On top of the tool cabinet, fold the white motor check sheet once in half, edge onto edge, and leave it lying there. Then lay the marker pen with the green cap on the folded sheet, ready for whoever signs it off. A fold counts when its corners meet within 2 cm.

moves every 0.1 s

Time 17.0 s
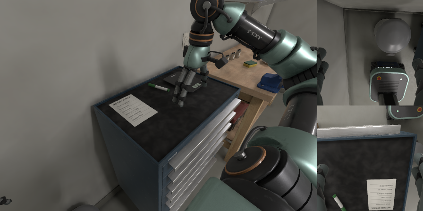C538 R528567354500600500429500429126t500425646i512574647m488574647e595544330 L352652293500600500571500571126t500575645i512426647m488426647e408601237

R501499498 L500499499
R501498498e500497500 L500497499
R501493498e500494501 L501492499e500493500
R501487498e500488501 L501486498e500486500
R501480498e501477498 L500481498e499480500
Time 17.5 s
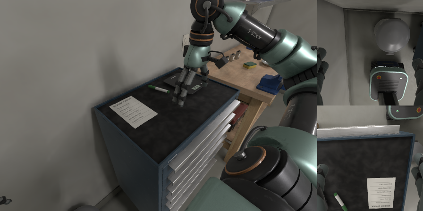C538 R528566354500600500429500429126t500425646i512574647m488574647e595545330 L352652293500600500571500571126t500575645i512426647m488426647e408602237

R501476498e504462492 L500477498e499477501
R500473498e505452487 L500473498e499477501
R500474497e503461492 L500474498e499477501
R501477498e500475498 L500477499e499477501
R500480499e500479500 L501480499e499478501
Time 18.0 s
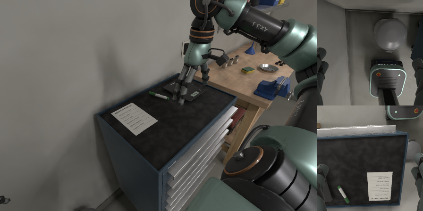C538 R528565354500600500429500429126t500425646i512574647m488574647e596538327 L352651293500600500571500571126t500575645i512426647m488426647e408601237

R500480499e500478500 L501479500e500478501
R501478498e500478500 L501478499e499478501
R501478497e500479500 L500479498e499478500
R501479498e500480501 L500479498e499478500
R501479498e500478500 L500479498e499478501
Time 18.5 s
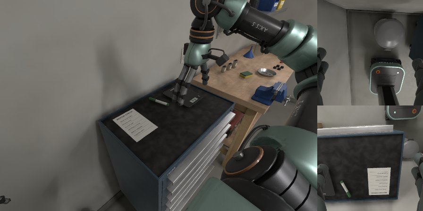C538 R528565354500600500429500429126t500425646i512574647m488574647e596538327 L352651293500600500571500571126t500575645i512426647m488426647e408601237

R500479498e500477499 L500479499e499478501
R500480498e500479500 L500479498e499478501
R501480498e500479500 L500479498e499479500
R501481498e499485503 L500481498e499479500
R501486498e494510515 L501486498e500480500
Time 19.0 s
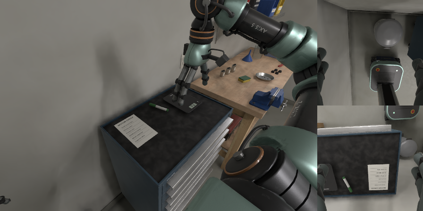C538 R528565354500600500429500429126t500425646i512574647m488574647e596539327 L352651293500600500571500571126t500575645i512426647m488426647e408602237

R501494498e494513513 L501494499
hold
L500499499
hold
hold
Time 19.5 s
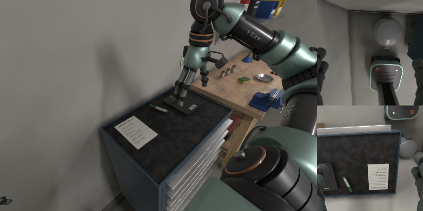C538 R528567354500600500429500429126t500425646i512574647m488574647e595545330 L352653293500600500571500571126t500575645i512426647m488426647e408601237

R498502498498499502500t500501500i500499500m500499500
R493507501494498504500t500510500i500490500m500490500
R487514504489497507500t500512500i500488500m500488500
R481519505486496511500t500511499i500489499m500489499
R475525507483497515500t500508499i500490499m500490499e494515508
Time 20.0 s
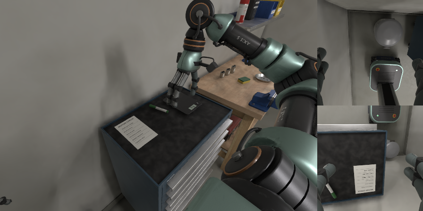C538 R520574356487597481435477428105t500438646i512560647m488560647e593548333 L352653293500600500571500571126t500575645i512426647m488426647e408601237

R471529509481498518500t500506500i500489500m500489500e497504503
R470530511483500521500t500506500i500495500m500495500e495517506
R470529511486503522500t500506500i500495500m500495500e494529506
R470527510489505522500t500503500i500499500m500499500e497511503
R472523510492506521500t500502501i500493500m500493500e501504500
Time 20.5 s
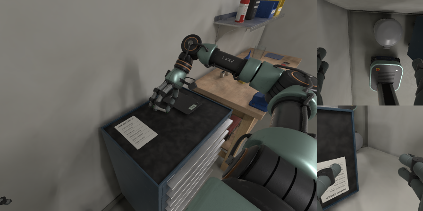C538 R503590362451576457450435443089t500446646i512552647m488552647e591556335 L352653293500600500571500571126t500575645i512426647m488426647e408601236

R472520509495508520500t500499500i500498500m500498500e500501499
R473518509497509519500t500502500i500498500m500498500e500506500
R475514509498510518500t500512500i500492500m500492500e500506498
R476512509499511518500t500503500i500501500m500501500e501511500
R477509509500512516500e502510498
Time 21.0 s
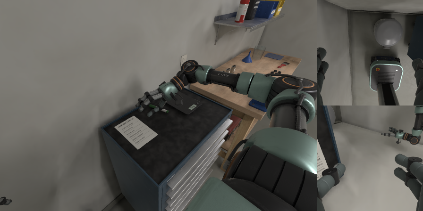C538 R489598368423553463466418453076t500452646i512545647m488546647e591560335 L352653293500600500571500571126t500575645i512426647m488426647e408601236

R478506508500513515500e501513498
R480504508501514514500e501514498
R481502509501514513500e503516495
R484501509501515512500e502514497
R486501510501515511500e502516496
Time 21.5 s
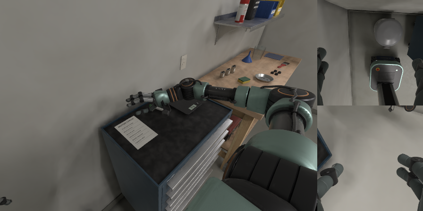C538 R476601376405529489478411461083t500449646i512550647m488550647e592567333 L352653293500600500571500571126t500575645i512426647m488426647e408601236

R488499510501515509500e502515495
R490499510501516509500
R492498510501516508500
R495498511500516506500
R497498511500517505500
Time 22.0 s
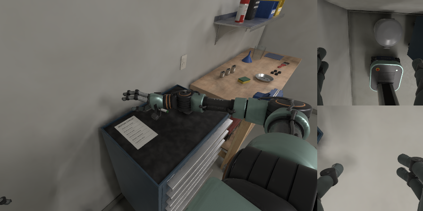C538 R471601384403515518480408466083t500449646i512550647m488550647e593574330 L352652293500600500571500571126t500575645i512426647m488426647e408601236

R499499511499517504500
R501500510499516503500
R503501510499516501500
R505501510498517501500
R508501510498517501500
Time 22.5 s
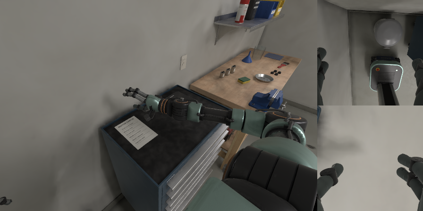C538 R471602391411512544475407475084t500449646i512550647m488550647e592584327 L352653293500600500571500571126t500575645i512426647m488426647e408601236

R510502509497516499500
R511504509496516498500
R511505510496516497500
R512506509496515496500
R514507509495515495500
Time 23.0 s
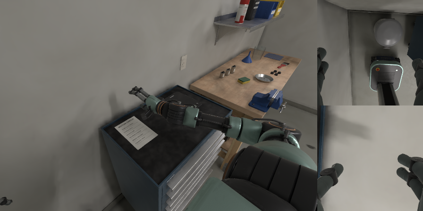C538 R478607399431521569464407493084t500449646i512550647m488550647e590592324 L352653293500600500571500571126t500575645i512426647m488426647e408601236

R515508508494515495500
R516509508494514494500
R516510509494514493500
R516511510492514493500
R516512510491513493500
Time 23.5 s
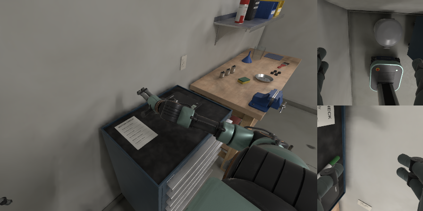C538 R487613405455539581454413516084t500449646i512550647m488550647e584601323 L352653293500600500571500571126t500575645i512426647m488426647e408601237

R516513510490513492500
R516515510489513492500
R514517509487512492500
R512519509485511491500
R509521509483510491500
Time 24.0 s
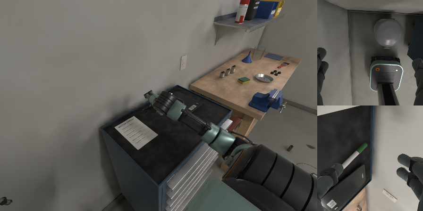C538 R495624411481563575448429547084t500449646i512550647m488550647e570610324 L352653293500600500571500571126t500575645i512426647m488426647e408601237

R504523508482508492500
R498523505480506493500
R492521501480504494500
R486519496479502494500
R481517493479499494500
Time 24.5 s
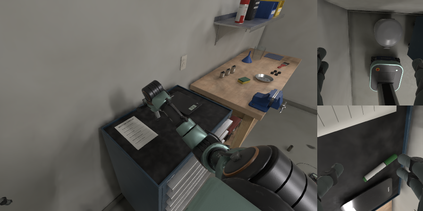C538 R492637412495587549446456572084t500449646i512550647m488550647e546614328 L352653293500600500571500571126t500575645i512426647m488426647e408601236

R476514489480497495500
R473510485481496496500
R470506482482494497500
R471502480483493498500
R475499481486493498500
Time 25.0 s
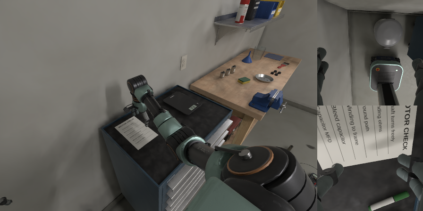C538 R476643403498599512436490576084t500449646i512550647m488550647e523607333 L352653293500600500571500571126t500575645i512426647m488426647e409601236

R479497483488494498500
R485497486492495499500
R491497490495497499500
R496497495
R499498498499499500500
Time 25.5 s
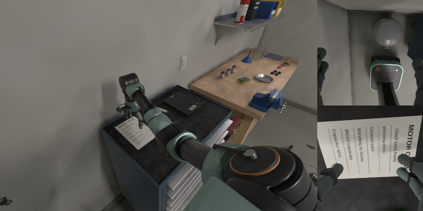C538 R470642398501600500431500572084t500449646i512550647m488550647e514602334 L352653293500600500571500571126t500575645i512426647m488426647e409601236

R501499499
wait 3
R501498498
hold
hold
R501499498
hold
hold
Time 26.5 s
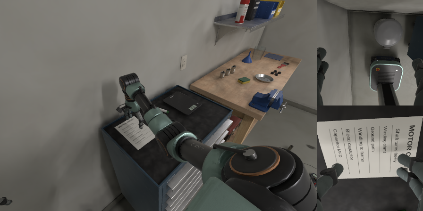C538 R470642398500600500430500572084t500449646i512550647m488550647e514602334 L352653293500600500571500571126t500575645i512426647m488426647e408601236

R501501499
R501505498
R501511498
R500516498501501501500
R500519498
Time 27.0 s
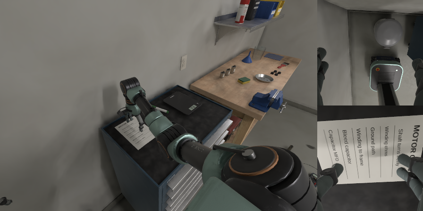C538 R470648397500600501431499572084t500449646i512550647m488550647e515604333 L352653293500600500571500571126t500575645i512426647m488426647e409601236

R501520497
R501518497
R501512498
R501508498
R501504499
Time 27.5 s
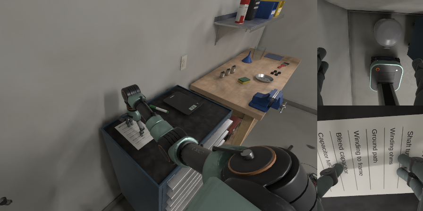C538 R470656397499600501431499572084t500449646i512550647m488550647e515606331 L352653293500600500571500571126t500575645i512426647m488426647e408601236

R501502499
R500502499
R500502498
R501503498
hold
hold
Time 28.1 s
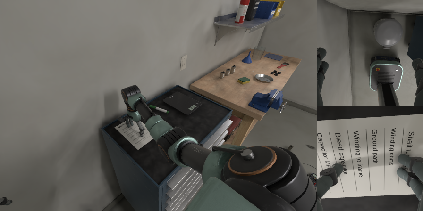C538 R470656397500600501431499572084t500449646i512550646m488550647e515606331 L352653293500600500571500571126t500575645i512426647m488426647e408601237

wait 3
Rt500500499
hold
hold
R501503499t500509500i500491500m500492500
R501503499500500500500t500513501i500488500m500488500
Ri500487500m500488500
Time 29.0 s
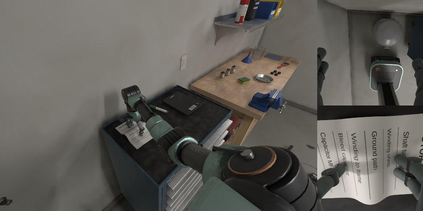C538 R470656398499600501431499572071t500454645i512542646m488542646e515606331 L352653293500600500571500571126t500575645i512426647m488426647e408601237

Ri500488500m500488500
Rt500507500i500488500m500488500
Rt500510500i500489500m500488500
Rt500512500i500495500m500495500
Rt500512500i500495500m500495500
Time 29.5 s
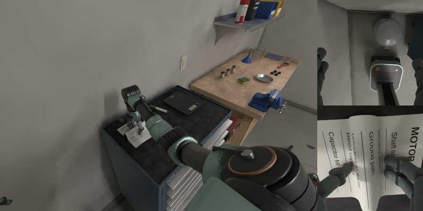C538 R470656398500600501431499572047t500465645i512529646m488529647e515606332 L352653293500600500571500571126t500575645i512426647m488426647e408601237

Rt500502500i500498500m500498500
Rt500504499i500494499m500494499
Rt500507498i500492498m500491498
R501504499
Rt500507499i500495499m500494499
